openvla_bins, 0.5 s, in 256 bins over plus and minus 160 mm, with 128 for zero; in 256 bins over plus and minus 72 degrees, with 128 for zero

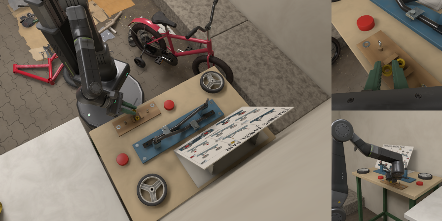R -154 -1 1011, 78 31 55, -6 91 -42, 18. Camera 964, 3 -42 -91

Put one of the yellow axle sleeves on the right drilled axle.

158 154 61 127 136 145 37
